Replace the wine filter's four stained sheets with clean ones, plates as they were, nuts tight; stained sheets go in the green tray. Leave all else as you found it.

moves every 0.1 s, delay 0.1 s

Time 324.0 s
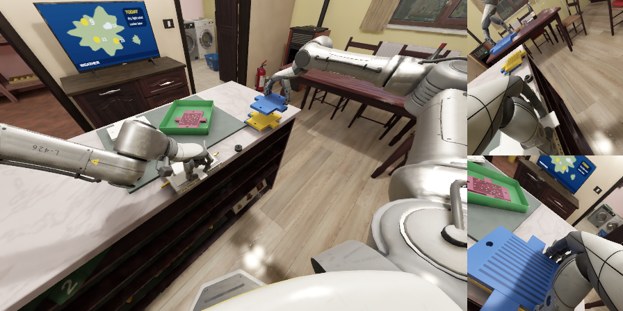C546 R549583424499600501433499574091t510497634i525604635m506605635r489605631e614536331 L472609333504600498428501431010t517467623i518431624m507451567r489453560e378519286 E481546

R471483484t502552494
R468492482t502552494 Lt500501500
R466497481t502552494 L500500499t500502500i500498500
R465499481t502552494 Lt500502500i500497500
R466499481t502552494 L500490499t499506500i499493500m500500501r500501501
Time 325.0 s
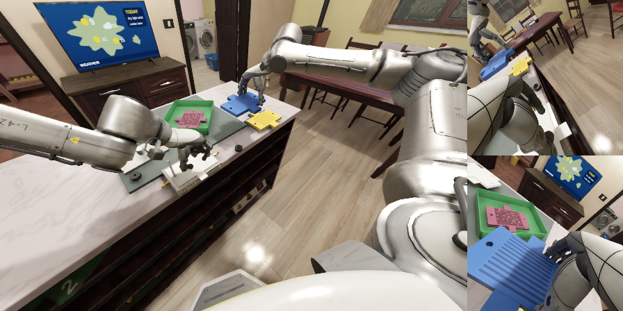C546 R516577407500600501433499574091t510497634i525604635m506605635r489605631e607533336 L472592333504600498427502431018t516473622i517424623m507453577r489456568e381503281 E481546

R469499477t502552494 L473465517t500499500i500501500m500500502r500500502e527447473
R470498475t502552494 L461482526501500501500i500501500e508478484
R471499475499499500500t502552494 L453496531502500501500e483512496
R471499474t502552494 L451502531501501501500e468533501
R472499472t502552494 L450502531e467539502
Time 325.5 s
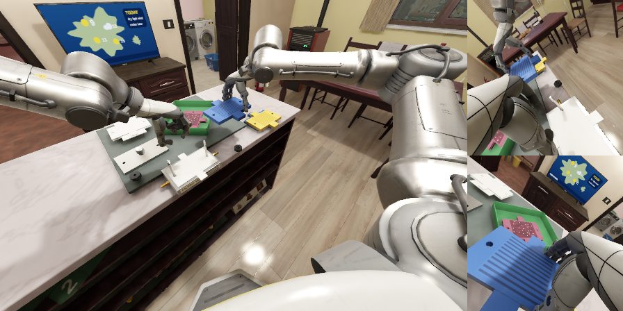C546 R501577395500600500432500574091t510497634i525604635m506605635r489605631e600532340 L454580346503600500427502431015t516471622i518427623m507453580r489456571e385486269 E481546

R475498470t502552494 L451500530501501501500e473537503
R477498469t501552494 L452499529e479533504
R479498469t501552494 L453499530502501502500e484531506
R479499468t501552494 L453500531e489530510
R480499468t501552494 L452500532501501501500e493528512
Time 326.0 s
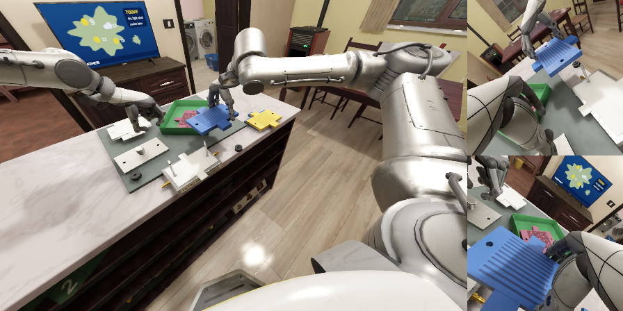C546 R488577380500600500432500574091t510497634i525604635m506605635r489605631e594532343 L429580363502600501426502433015t516471622i518428623m507453580r489456571e372504270 E481546

R480498468t501552494 L452500531501501501500e497526514
R480498468t501552494 L453499531e500526516
R481499467t501552494 L453499531502500501500e504524520
R481499467t501552494 L452500531502500501500e509523524
R481500467t501552494 L457511528502501502500
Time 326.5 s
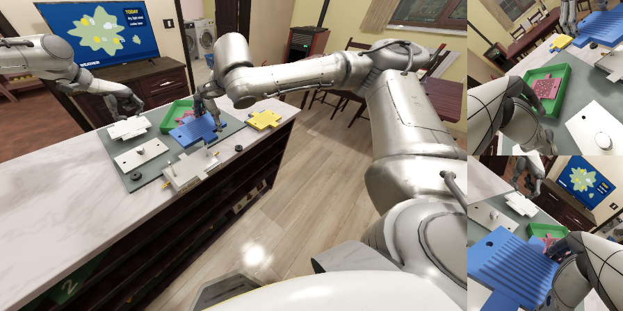C546 R478577363500600500432500574091t510497634i525604635m506605635r489605631e586531346 L403581380502600503425503434015t516471622i518428623m507453580r489456571e371517277 E481546

R481501468t501552494 L464526523
R485507474t501552494 L476538516
R490514483t501551494 L489544507
R496514492t501551494 L499539501e502523507
R500507496t501551494 L502528498e502514505
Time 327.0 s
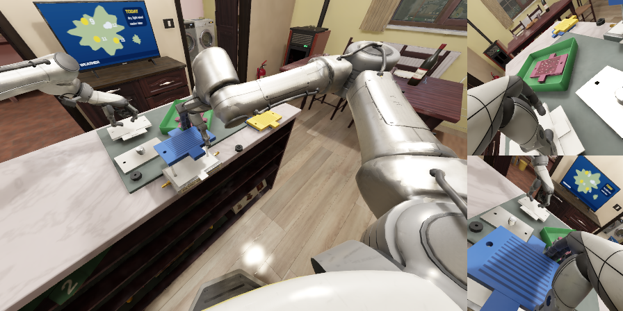C546 R470581350500600500432500574091t510497634i525604635m506605635r489605631e576532350 L390597389501600503424503435015t516471622i518428623m507453580r489456571e374532286 E481546

Rt501552494r501491501 L502514498
Rt500552494
Rt500552494 L501500499
Rt500551494r500491501
Rt500551494
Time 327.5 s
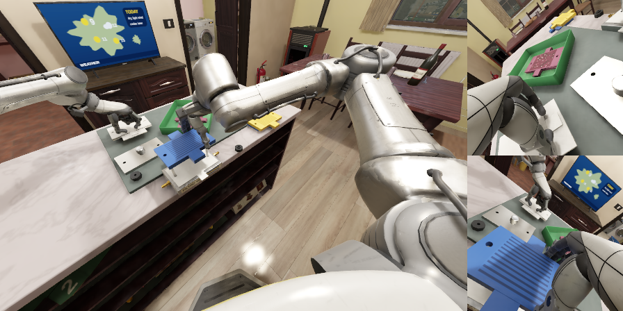C546 R470583350500600500432500573091t510497634i525604635m507605635r489605631e576534350 L390603389500600504424503435015t516471622i518428623m507453580r489456571e374536287 E481546

Rt500551494
Rt500551494
R502499500t500551494 L502498499
Rt500551494
Rt500551494
Rt500551494
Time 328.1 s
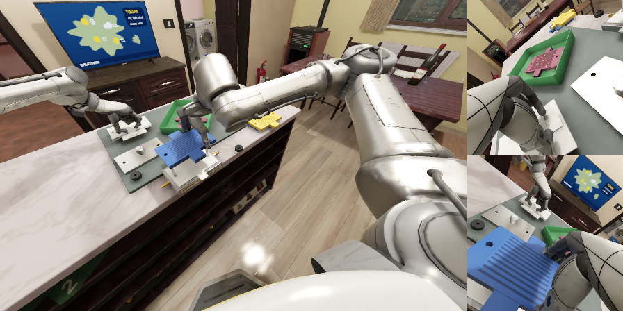C546 R470583350500600500432500573091t510497634i525604635m507605635r489605631e576534350 L390603389500600504424503435015t516471622i518428623m507453580r489456571e374536287 E481546

Rt500551494
R501499499t500551494 L501500499
R502502499499500502500t500551494 L502504499
R502506499498500503500t500551494 L502507499
R502508499t500551494 L502507499
R502508499t500551494 L501506499
R501507499500500501500t500551494 L500505498
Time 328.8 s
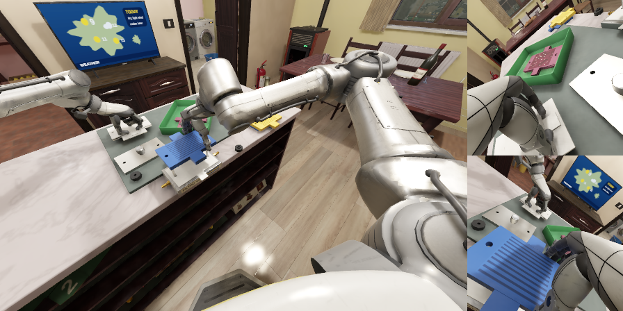C546 R471585350497600498432500573091t510497634i525604635m507605635r489605631e578537350 L390606389500600504424503435015t516471622i518428623m507453580r489456571e374537288 E481546

R500506499t500551494 L500503498t500498500i500502500
Rt500551494 L501501499501501500500t501495500i501505500
Rt500551494
R501499499t500551494 Lt501495500i501505500
Rt500551494 Lt500496499i500505498r500500499
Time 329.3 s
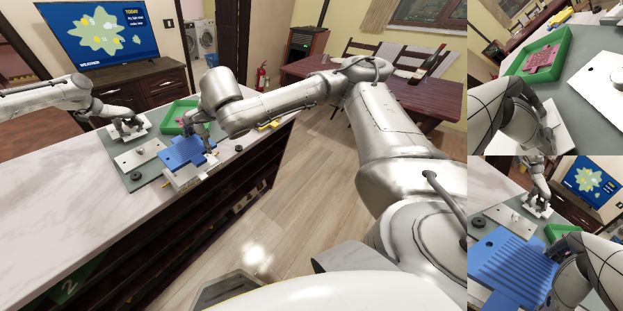C546 R471588350497600498432499573091t510497634i525604635m507605635r489605631e578539350 L390608389500600504424503435010t517468622i518430624m507453580r489456571e374539288 E481546

Rt500551494 Lt500496498m500500498r500500498
Rt500551494 Lt501493498i501506498
Rt500551494 Lt501492498i501507498m500500497r500500498
Rt500551494 Lt501491498m500500497r500500497
Rt500551494 L501497498t501491497i501509496m500500497r500500497
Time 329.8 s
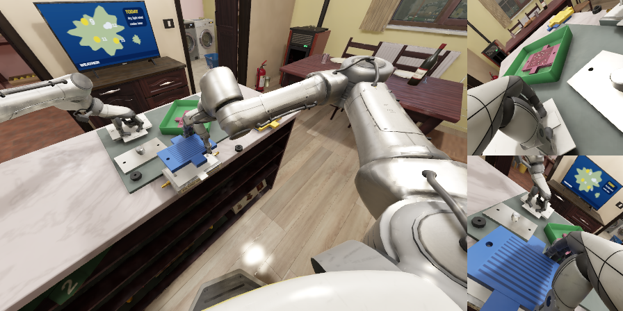C546 R471588350497600498432499573091t510497634i525604635m507605635r489605631e578539350 L390608389500600504424503435010t517468623i518431624m507453578r489456569e374539288 E481546

Rt500551494 L501495498t501490497m500500497r500500497
Rt500551494 L500492499t501490497i502510496m500500497r500500497
Rt500551494 L501490499t501490497m500500497r500499497
Rt500551494 Lt501491497m500500497r500499497
Rt500551494 Lt501491497i501509496m500500497r500499497
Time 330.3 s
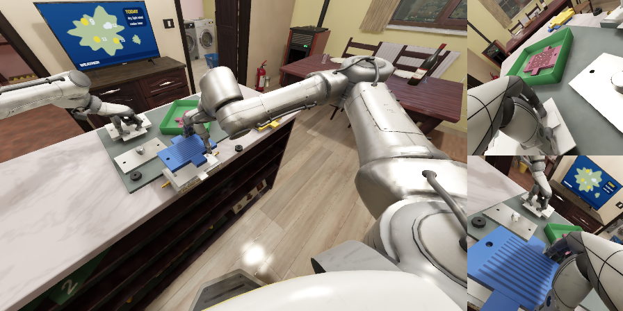C546 R471588350497600498432499573091t510497634i525604635m507605635r489605631e578539350 L390605389500600505424503435009t517467623i518431624m507453573r489456564e374538287 E481546

Rt500551494 Lt501491497m500499497
Rt500551494 Lt501491497r500499498
Rt500551494 Lt501491497m500499498
Rt500551494 Lt501491497m500499499r500499499
R500505499t500551494 L501494498t501491497
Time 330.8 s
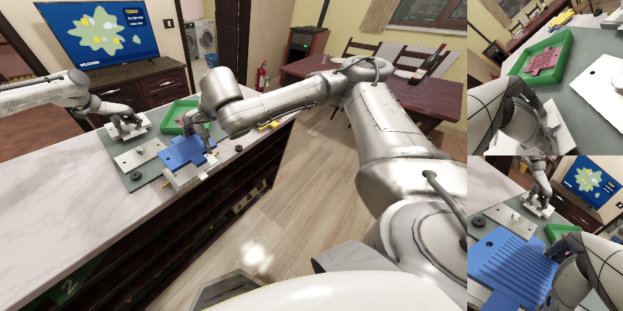C546 R471588350497600498432499573091t510497634i525604635m507605635r489605631e578539350 L390605389500600504424503435010t517467623i518431624m507452568r489454560e374537287 E481546

R500514499t500551494 L501488499
R501522498t500551494i499469500 L500478499e505490503
R501525499t500551494 L501469499
R501525499t500551494 L503459498
R501524499t500551494 L506454495
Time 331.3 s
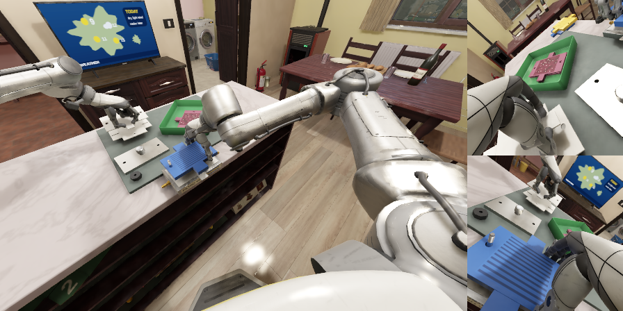C546 R471598350497600498432499573091t510497634i526604636m507605635r490605631e578546351 L390595389500600505424503435010t517467623i518431624m507451568r489454560e374533287 E481546

R501520498t500551494e499514500 L512457491e502477494
R501514498t499549495i498471500m499484500 L519468485499499500500e499477490
R501507499t499524501i499486501m500492500r500496501 L526480481e496481488
Rt500499500i500500501m500499500r500501500 L529490479t501490497i502510496e495485487
R500501499499501500500i500501500m500501500 L530496479t501488496i502512495e496487488
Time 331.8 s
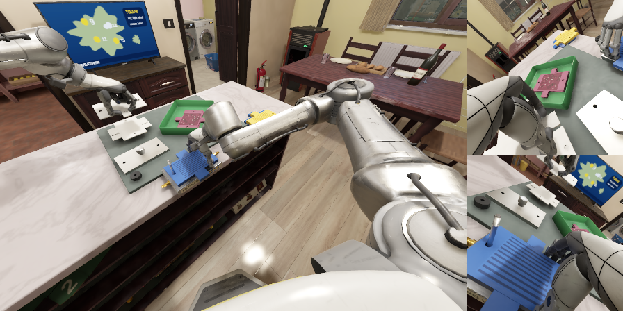C546 R471606350497600498432499573092t510496633i526604635m507605635r490606631e578552351 L399579383500600504424503435010t517467623i518431624m507451568r489454560e372521281 E481546

Rr500501500 L530499479t501487495i502513494e496490489
R501500499t500501500i501500500m500501500r500501500 L531499479500500499500t501485495i502515494e498488490
Rt500500501i500501500m500502500r500502500 L530499479t501484494i503516493
R501491499t499497500i500503500m500505500r500505500 L531499479t501483494i503517492
R500478499t499493498i499509498m500508499r500507499 L530499479500499500500t501483494
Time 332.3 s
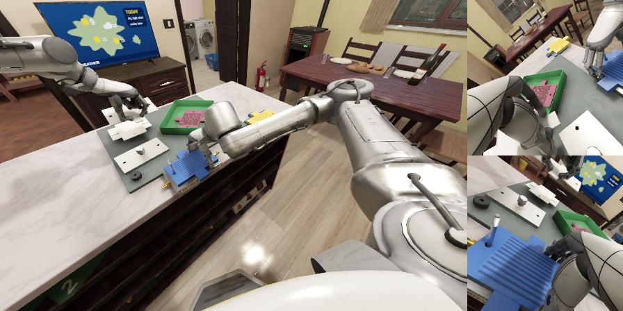C546 R471606350497600497433500574098t509493633i527607635m507608635r490608631e577552351 L415578372500600504425503434010t517467623i518431624m507451568r489454560e370512273 E481546

R500463499t499495499i499507499m500506500r499506499 L530499478t501484494i503516492
R500451499i499503499 L531499478t501484494e506485496
R506450505m499500500 L531499478t501484495e508484498
R514456514501499500500 L531499478t501485495i503515493e508484498
R524470525 L531499479t501484495e509484499
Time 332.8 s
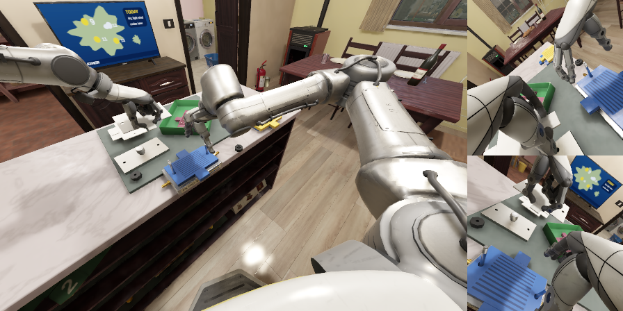C546 R472585352497600497433500574103t508488632i525610636m507614635r489615630e579539350 L431578362500600504425503434010t517467623i518431624m507451568r489454560e373504269 E481546

R533486533 L531499479t501485494
R538497539500500499500 L531499479499499500500t501486495
R539500540 L531499479t501488495i502513494
R539500539e530498484 L531499478t501486495e519479501
R539499539501500500500e527497484 L530499478t501486495e522477501
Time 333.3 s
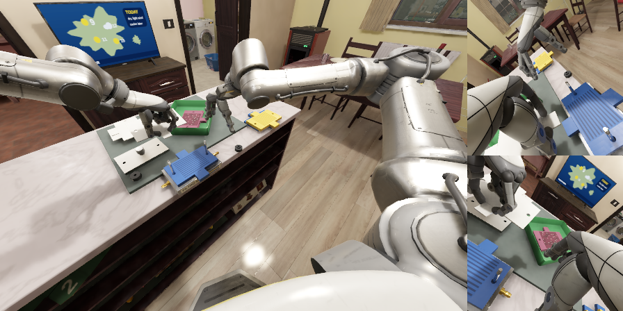C546 R489580371497600498432500573103t508488632i525609636m506614635r489615630e596534343 L447578351500600503426502433010t517467623i519431624m507451568r489454560e378493268 E481546

R538498538e522498486 L530499478t501486495i502515493e516485503
R538499538501499499500 L530500478500500499500t501487496i502514494e504499505
R537499539 L530501478500499499500t501485495i502515493e498507507
R537499539501500499500 L529500479t501485495
R537499539 L528502479t501486495
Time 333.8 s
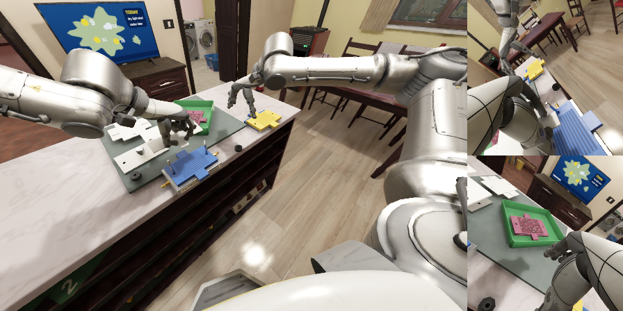C546 R510580392498600498431500572103t508488632i525609636m506614635r489615630e608532335 L462578340500600504426502432010t517467623i518431624m507451568r489454560e384487269 E481546

R538499539502500500500 L527505480t501486495i503514493
R537499538 L520510485t501486495
R537499538501500499500 L510514491t501486495i502514494
R536498539 L503512496t501486495
R536498539501499499500e493501505 Lt501490497i501510496
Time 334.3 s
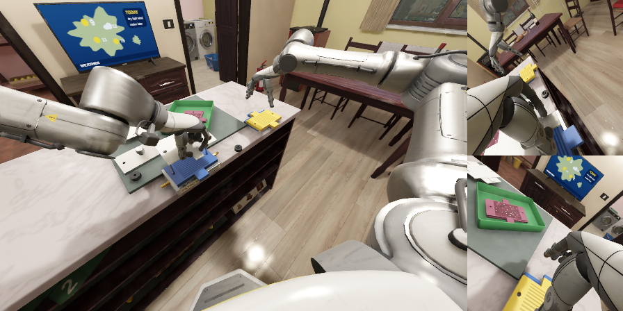C546 R530580413498600499431499572103t508488632i525609636m506614635r489615630e611534333 L472583333500600504427502432010t517467623i518431624m507451568r489454560e383495275 E481546

R536505536 Lt500493498i501507497
R534514533502500499500 L499499498t500493498
R524530525 Lt500494498
R513543514 Lt500494498r500500501
R504546504
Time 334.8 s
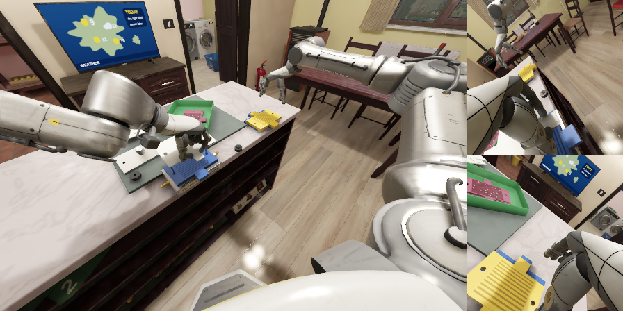C546 R546589430499600500430499571103t508488632i525609636m506614635r489615630e608537336 L473584333500600504426503432010t517467623i518431624m507451568r489454560e382497276 E481546

R501539500
R499525498 L500499498t500493497m500500501
R499510498
hold
Lt500492498i501508497
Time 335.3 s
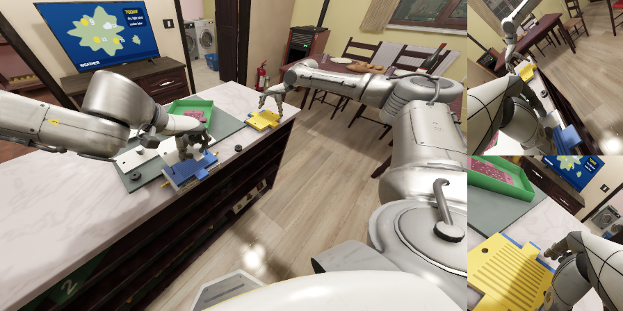C546 R547604431499600501430499571103t508488632i525609636m506614635r489615630e608545337 L473584333500600504426503432011t517468622i518431624m507451569r489454561e382497276 E481546

Lt500491497m500500499r500500499
Lt501491497i502509496
Lt501491497
R498498498 L498500499t500491497
Lt500491497
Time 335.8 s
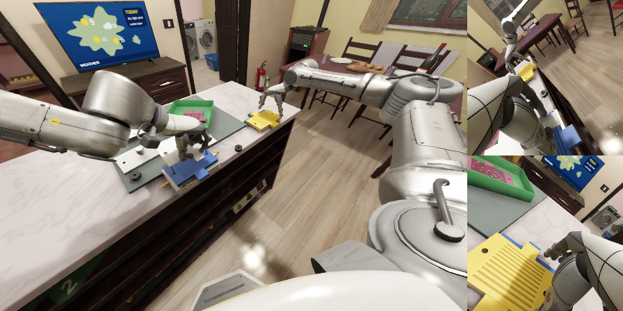C546 R547604431499600501430499571103t508488632i525609636m506614635r489615630e608545337 L473584333500600504426503432010t517468622i519431624m507451568r489454560e382497276 E481546

R498498498 Lt500491497
Lt500491497
Lt500491497
R500500498 Lt501491497
R501506495500502500500 L499501499499499498500t501491497
R501512493500504500500e502502499 L499503499498499497500
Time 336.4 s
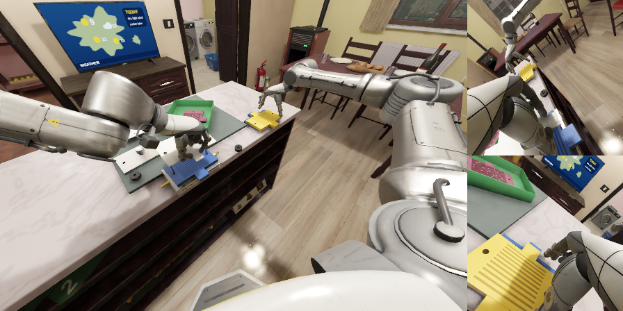C546 R546604431499600501430499572103t508488632i525609636m506614635r489615630e608545336 L472584333501600503427503432010t517468622i519431624m507451568r489454560e382497276 E481546

R501515494e500503501 L498503499497499496500
R500514497t500504501i500501500m500498501r500498501 L498503499497500496500
R499508498500501500500t501506502i500498500m500495501r500495501 L498503500498500496500
Rt501505501m500495500 L498504500498499496500
Ri500497500m500495500r500496500 L499503499497499496500
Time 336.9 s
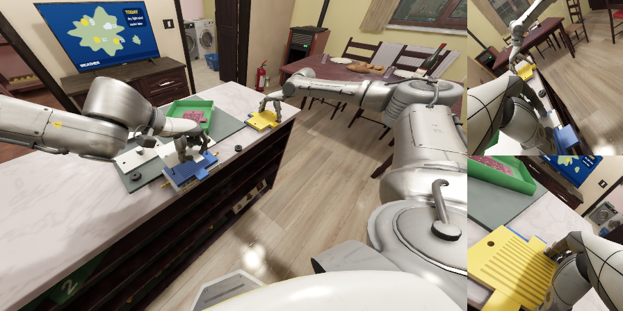C546 R547611429499600501433499574101t509492634i525608636m506611635r489612631e609547336 L472586333508600499428505431010t517468622i519431624m507451568r489454560e380499276 E481546

R500499498500499500500t501504500i500497500m500495500r500495500 L499504499497499497500
Rt501505500i500498500m500495500r500495500 L500505499499500498500
Rt500499500i500502500m500495500r500494500 L499507498
Rt500502500i499500500m500499500r500495500 L499507498
Rt501523502i499489501m500495500r500497501 L499507498
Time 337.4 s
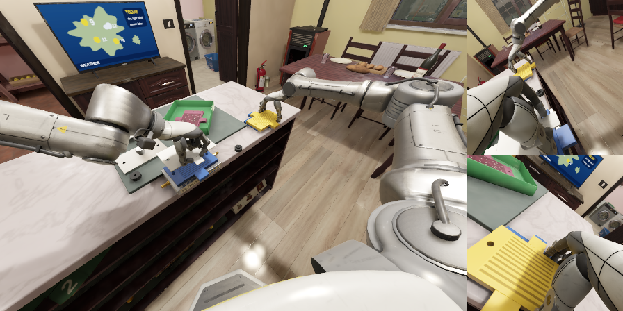C546 R547611429499600501433499574097t509493633i525608636m506605635r489605631e609547336 L472589333512599496428505430010t517468622i519431624m507451568r489454560e378503277 E481546

Rt502542500i499478502m500489500r500494501
Rt503553496i499472501m500484500r500491501 L500501499
Rt503551496
Rt503551495i499471501m500483500
Rt503551495 L499501498
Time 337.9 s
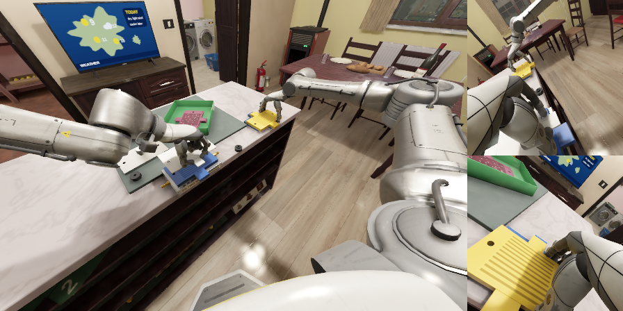C546 R547611429499600501433499574091t510497634i525605636m506605635r489605631e610547336 L472591333512599496428505431010t517468622i519431624m507451568r489454560e377505278 E481546

Rt503551495 L499508498
Rt503551494 L499514499
Rt502551494 L499518499
R499497499t502551494 L500518499500500499500
R499489499t502551495 L500518498
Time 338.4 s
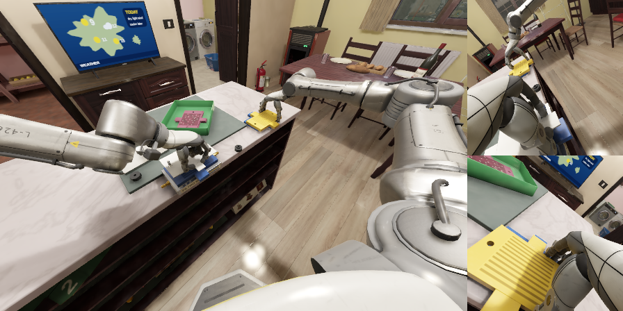C546 R547611429499600501433499574091t510497634i525605636m506605635r489605631e609547336 L472597333512599496428505431010t517468622i519431624m507451568r489454560e376511280 E481546

R499478499t502551495 L499517498
R499462498t502551495 L499514498
R499449498t502551495 L499510498t501494498i501506497e502509505
R498442497t502551495 L500505498t500498499i500502499e502501503
R494444495t502551495 Lt500501500i500499500e502500502
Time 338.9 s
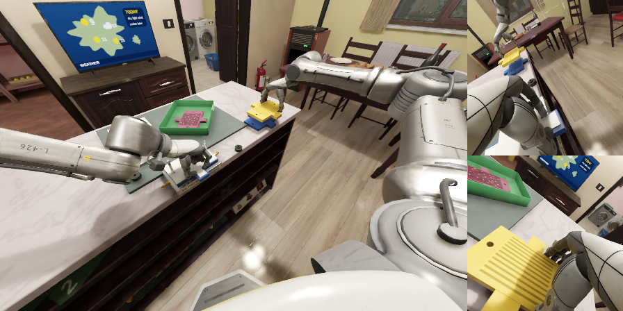C546 R547594429499600501433499574091t510497634i525604636m506605635r489605631e610541335 L472605333512599495428506430011t517468622i519431624m507451568r489454560e374521283 E481546

R485454490t502551495 L500500499500501500500
R477467485t502551495 L499500499t500501500i500498500
R471481482t502551495 Lt500502500
R468491481t502551495e493494504 L499496499t499505500i499496500
R466497480t502551495e492496505 L499484499t499506500i499495500m500501504r500501504
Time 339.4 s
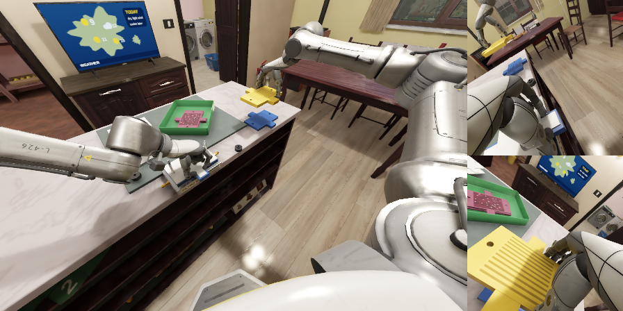C546 R537576423499600501433499574091t510497634i525604636m506605635r489605631e609533334 L472605333512599495428506431013t516469622i519429624m507451568r489454560e374520283 E481546

R466498479t502551495e492498505 L500470498t499504500m500502507r500501506
R467498479t502551495 L500456498t500501500m500502508r500501506
R468498479500499501500t502551495 L498450500500498500500t501497500i500502500m500500508r500502508
R467498478t502551495 L491456508500494501500t500495499i500505498r500502505
R467499478t502551495 L482469516500490501500t500498500i500502500r500501503
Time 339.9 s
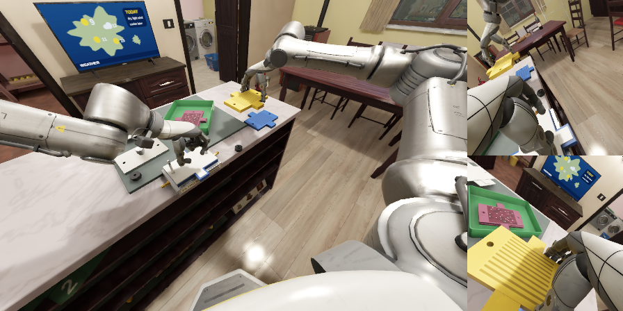C546 R519576413499600501432499574091t510497634i525604636m506605635r489605631e605532336 L471586334513599496429506430017t516472622i518426624m507453578r489456570e378502276 E481546

R468499478t502551495 L472483525500486502500m500500501r500500501
R468499476t502551495r500490501 L466494529499483502500
R470499474t502551495e488499507 L464500531499481503500
R472499473500499500500t502551495e489498506 L465500531500481503500
R474498472t502551495e489499506 L465499532501481503500
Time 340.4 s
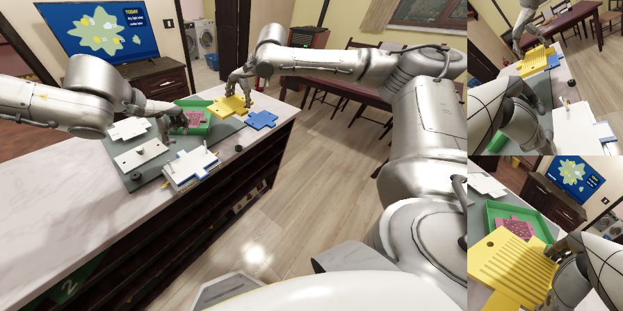C546 R503577401499600501432499574091t510497634i525604636m506605635r489605631e601532340 L456580348510599497452502412015t516471622i518427624m507453580r489457571e380494271 E481546

R475498471t502551495e487500507 L465500532501481503500
R475499469t502551495e486499507 L465500532500480503500
R476499469t502551495 L465500532500480503500
R479499468t502551495 L466500532501481503500e507504512
R480498467t502551495 L466500532501481503500e508504514
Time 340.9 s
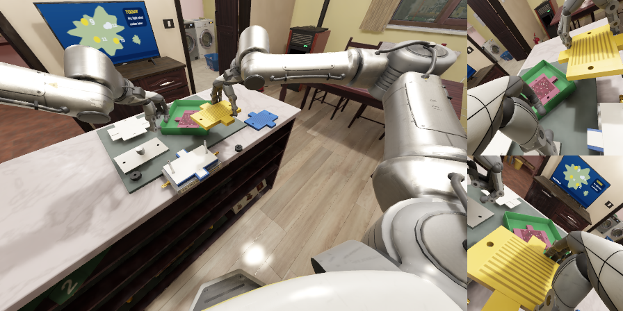C546 R490576386499600501432498573091t510497634i525604636m506605635r489605631e595531342 L437580366507600499485501401015t516471622i518427624m507453580r489457571e381496273 E481546

R481498467t502551495 L466500532501481503500e510505516
R481499466t502551495 L465500533500480503500e511507518
R481500466t502551495i498471500 L465500532500481503500e513508519
R482498466t502551495 L465500532501481503500e515509521
R481498465t502551495 L466500532501481503500e517511523
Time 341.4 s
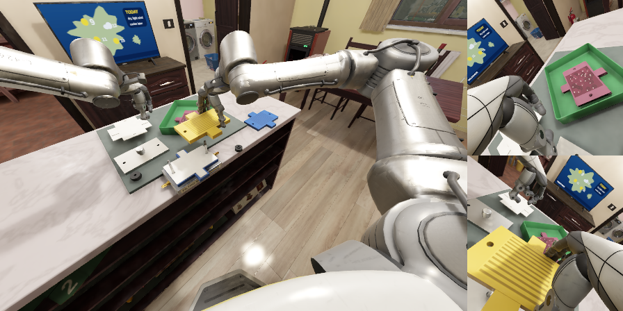C546 R480577369499600501432498573091t510497634i525604636m506605635r489605631e589530345 L419580383503600500519500402015t516471622i518427624m507453580r489457571e386498280 E481546

R481498466t502551495r501491501 L466500533501481503500e518514525
R482500467t502551495 L466500533500481503500e520517527
R483503468t502551495 L466501532500480503500e522520529
R488511477t502551495r500491501 L468504530501480504500e523524530
R494516487t502551495 L472511527501482504500e523530530
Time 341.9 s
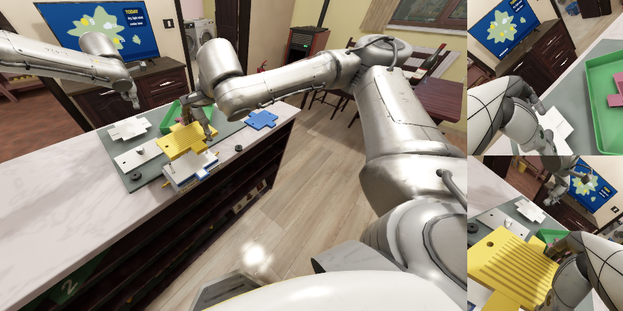C546 R471578352499600501432498573091t510497634i525604636m507605635r490605631e579529349 L401580401499600500552500414015t516471622i518427624m507453580r489457571e395504292 E481546

R498512494t502551495 L478524522501487503500e519535528
Rt502551495 L484536515500492502500e513538523
Rt502551495 L491544507e506536516
Rt502551495 L497543501501499501500e503530512
Rt502551495 L500533499
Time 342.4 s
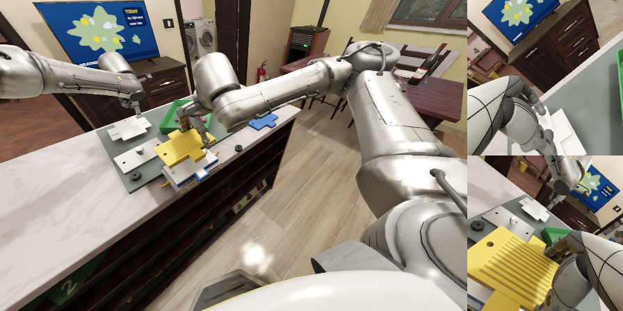C546 R470582350499600501432499573091t510497634i525604636m507605635r489605631e576532350 L392596410496600499565502424015t516471622i518427624m507453580r489457571e402518303 E481546

Rt502551495 L501521498
Rt502551495 L501509498
Rt502551495
Rt502551495
R500499499t502551495
Rt502551495
Rt502551495
R501499499t502551495
